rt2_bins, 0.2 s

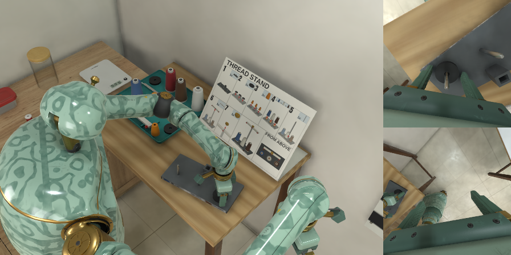R 530 -355 325, 0 0 -100, 0 -100 0, 110. L 503 15 29, 0 1 -100, 16 99 1, 68. Base. Camera 168 -726 1236, 20 65 -73, 96 -29 0

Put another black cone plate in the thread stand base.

0 128 128 128 128 128 128 0 128 128 131 128 128 128 98 128 128 128
